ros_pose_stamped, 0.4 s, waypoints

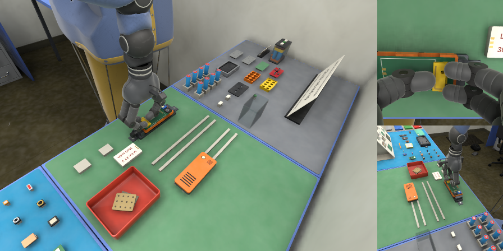R 506 -211 840, 1 -3 -100, 13 -99 3, 9, tips 0 -17 159, 15 14 160, -15 14 160. Camera 908 -416 1325, -47 47 -75, 64 76 8
pose: {position: {x: 0.5061, y: -0.2111, z: 0.8399}, orientation: {x: 0.998, y: 0.066, z: 0.006, w: 0.017}}
gripper: {position: 0.0086}
thumb: {thumb_x: 0.0000, thumb_y: -0.0171, thumb_z: 0.1587}
index: {index_x: 0.0152, index_y: 0.0139, index_z: 0.1599}
middle: {middle_x: -0.0152, middle_y: 0.0140, middle_z: 0.1596}

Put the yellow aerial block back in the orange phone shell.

pose: {position: {x: 0.5082, y: -0.2198, z: 0.8489}, orientation: {x: 0.997, y: 0.078, z: 0.003, w: 0.013}}
gripper: {position: 0.0000}
thumb: {thumb_x: 0.0000, thumb_y: -0.0050, thumb_z: 0.1514}
index: {index_x: 0.0152, index_y: 0.0052, index_z: 0.1544}
middle: {middle_x: -0.0152, middle_y: 0.0043, middle_z: 0.1547}
